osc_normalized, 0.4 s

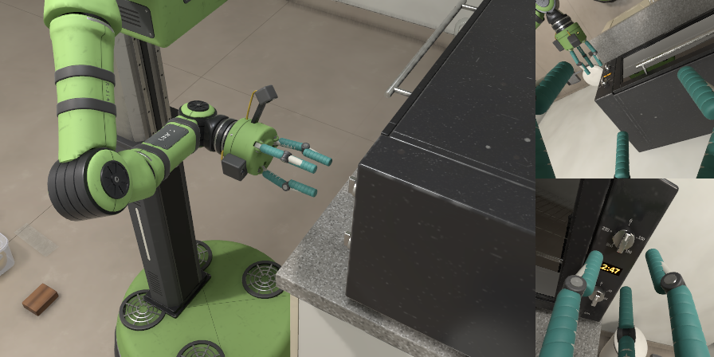R 416 -154 1111, 100 -1 0, -1 -55 84, 49. L 350 15 1459, 0 0 -100, 0 100 0, 102. Camera 761 -796 1820, -40 59 -70, 84 54 -3

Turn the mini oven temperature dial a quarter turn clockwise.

[0.093, 0.021, 0.012, 0.000, 0.000, 0.014, 0.04, 0.000, 0.000, 0.000, 0.000, 0.000, 0.000, -1.00]
